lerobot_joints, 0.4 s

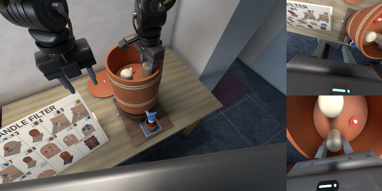R joints 124 5 -127 104 -50 25 -111, 500 -78 318, 1 0 -100, 88 47 1, 45. L joints 144 15 -125 131 -43 29 -137, 380 130 402, 0 0 -100, 36 -93 0, 54. Torso joints 736. Base. Head -7 57. Camera 120 -10 718, 54 -7 -84, -13 -99 0
{"right_j1.pos": 124.0, "right_j2.pos": 5.0, "right_j3.pos": -126.9, "right_j4.pos": 104.0, "right_j5.pos": -50.3, "right_j6.pos": 25.0, "right_j7.pos": -111.0, "right_grip.pos": 41, "left_j1.pos": 144.1, "left_j2.pos": 14.9, "left_j3.pos": -125.3, "left_j4.pos": 130.8, "left_j5.pos": -42.8, "left_j6.pos": 28.9, "left_j7.pos": -137.0, "left_grip.pos": 49, "t1.pos": 735.5, "forward.pos": 0.0, "left.pos": 0.0, "turn_left.pos": 0.0, "pan.pos": -7.5, "tilt.pos": 57.3}

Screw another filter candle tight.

{"right_j1.pos": 123.1, "right_j2.pos": 5.5, "right_j3.pos": -125.5, "right_j4.pos": 103.6, "right_j5.pos": -52.3, "right_j6.pos": 24.7, "right_j7.pos": -100.0, "right_grip.pos": 34, "left_j1.pos": 144.1, "left_j2.pos": 14.9, "left_j3.pos": -125.3, "left_j4.pos": 130.8, "left_j5.pos": -42.8, "left_j6.pos": 28.9, "left_j7.pos": -137.0, "left_grip.pos": 49, "t1.pos": 735.5, "forward.pos": 0.0, "left.pos": 0.0, "turn_left.pos": 0.0, "pan.pos": -7.5, "tilt.pos": 57.3}
